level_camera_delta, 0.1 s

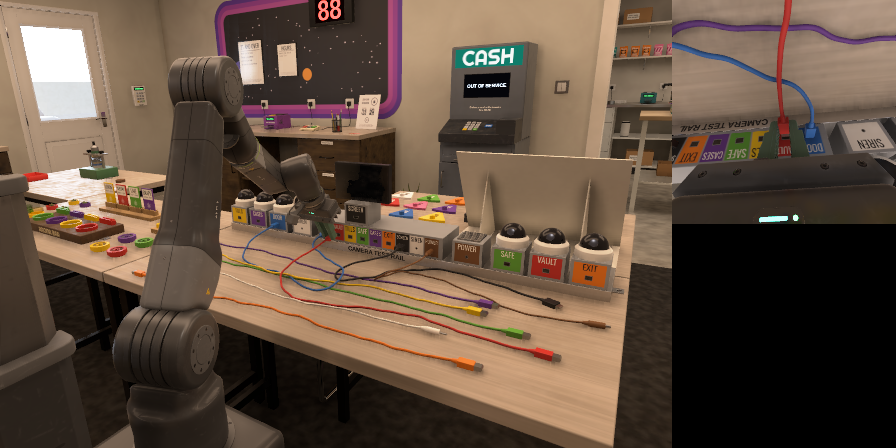R -33 391 1188, 27 87 42, -83 0 55, 14. Base. Camera 453, -1 29 96, 100 3 0

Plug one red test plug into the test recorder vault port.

R503503504500500500486 B500500500
